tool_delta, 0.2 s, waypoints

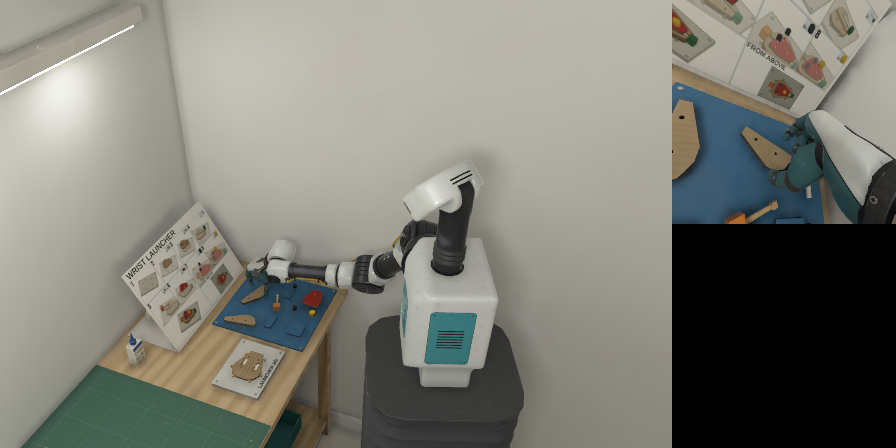R -250 1416 1558, -1 100 2, -78 -2 63, 32, tips 15 14 124, 15 79 125, 6 44 74, -10 40 66, -22 39 60. Base. Camera 1450, 0 59 80, 100 -1 0

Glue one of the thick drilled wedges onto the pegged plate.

R500499516500500501498t500503500i500498500m500500500r500501500l500500500 B500500500
